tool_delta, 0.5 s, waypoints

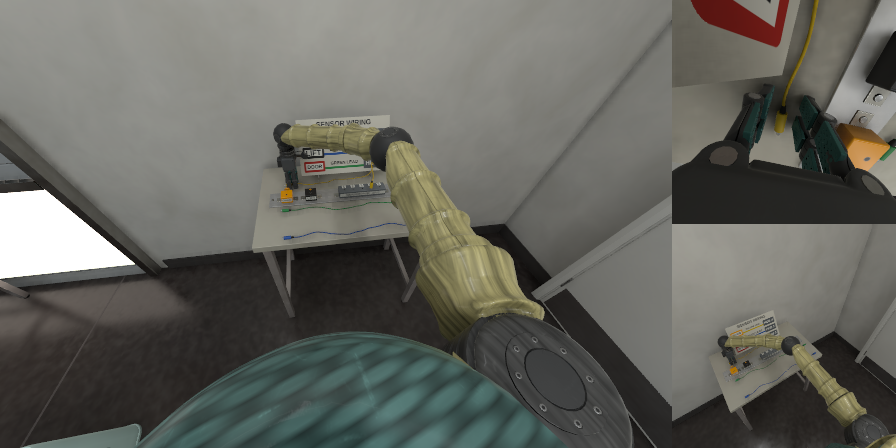R -205 648 860, 0 100 -1, 10 -1 -100, 36. Base. Camera 670, 0 74 68, 100 0 0

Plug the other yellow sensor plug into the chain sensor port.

R500500503500500500464 B500500500
